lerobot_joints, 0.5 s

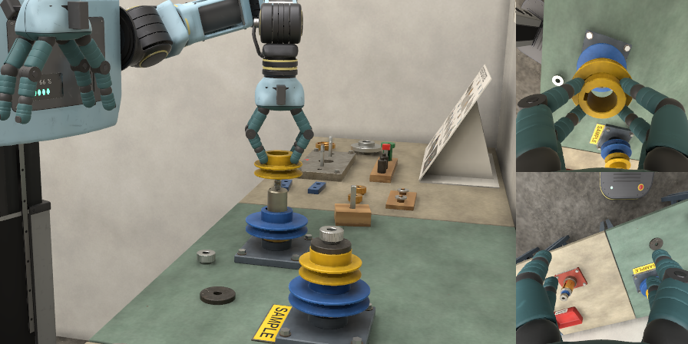R joints -14 132 39 122 -46 82 140, 355 -206 1173, 0 0 -100, 0 100 0, 112, tips 19 -66 131, 19 66 131, -19 66 131, -19 -66 131. L joints 125 65 -121 126 -78 83 93, 387 238 1041, 0 0 -100, 80 60 0, 38, tips 19 27 130, 19 -27 130, -19 -26 131, -19 26 131. Torso joints 739. Base. Camera 1060 -793 1302, -55 80 -23, 82 57 1
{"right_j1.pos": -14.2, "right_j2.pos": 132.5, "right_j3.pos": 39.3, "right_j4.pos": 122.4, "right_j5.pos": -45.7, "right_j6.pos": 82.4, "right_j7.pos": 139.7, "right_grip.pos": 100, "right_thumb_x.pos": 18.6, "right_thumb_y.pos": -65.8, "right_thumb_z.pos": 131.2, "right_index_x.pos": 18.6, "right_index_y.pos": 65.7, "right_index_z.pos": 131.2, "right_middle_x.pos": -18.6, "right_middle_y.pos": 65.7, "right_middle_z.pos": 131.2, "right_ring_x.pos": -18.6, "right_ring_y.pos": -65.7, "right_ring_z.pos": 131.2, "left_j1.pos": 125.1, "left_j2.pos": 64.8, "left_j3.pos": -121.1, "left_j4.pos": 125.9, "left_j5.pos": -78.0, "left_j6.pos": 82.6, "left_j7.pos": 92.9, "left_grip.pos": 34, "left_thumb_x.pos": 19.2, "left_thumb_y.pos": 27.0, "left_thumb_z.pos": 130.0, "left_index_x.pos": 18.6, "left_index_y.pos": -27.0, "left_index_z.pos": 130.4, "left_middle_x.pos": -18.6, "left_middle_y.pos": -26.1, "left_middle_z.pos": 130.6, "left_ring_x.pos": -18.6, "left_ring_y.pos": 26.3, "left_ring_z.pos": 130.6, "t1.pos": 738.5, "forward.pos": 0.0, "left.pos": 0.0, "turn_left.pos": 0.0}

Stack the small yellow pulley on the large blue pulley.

{"right_j1.pos": -14.2, "right_j2.pos": 132.4, "right_j3.pos": 39.2, "right_j4.pos": 122.6, "right_j5.pos": -45.7, "right_j6.pos": 82.4, "right_j7.pos": 139.8, "right_grip.pos": 100, "right_thumb_x.pos": 18.6, "right_thumb_y.pos": -65.8, "right_thumb_z.pos": 131.2, "right_index_x.pos": 18.6, "right_index_y.pos": 65.7, "right_index_z.pos": 131.2, "right_middle_x.pos": -18.6, "right_middle_y.pos": 65.7, "right_middle_z.pos": 131.2, "right_ring_x.pos": -18.6, "right_ring_y.pos": -65.7, "right_ring_z.pos": 131.2, "left_j1.pos": 122.2, "left_j2.pos": 64.2, "left_j3.pos": -122.4, "left_j4.pos": 125.7, "left_j5.pos": -80.4, "left_j6.pos": 80.2, "left_j7.pos": 92.8, "left_grip.pos": 21, "left_thumb_x.pos": 18.7, "left_thumb_y.pos": 3.6, "left_thumb_z.pos": 121.7, "left_index_x.pos": 19.6, "left_index_y.pos": 7.9, "left_index_z.pos": 114.5, "left_middle_x.pos": -18.6, "left_middle_y.pos": 8.8, "left_middle_z.pos": 114.0, "left_ring_x.pos": -18.6, "left_ring_y.pos": -9.0, "left_ring_z.pos": 114.1, "t1.pos": 738.7, "forward.pos": 0.0, "left.pos": 0.0, "turn_left.pos": 0.0}
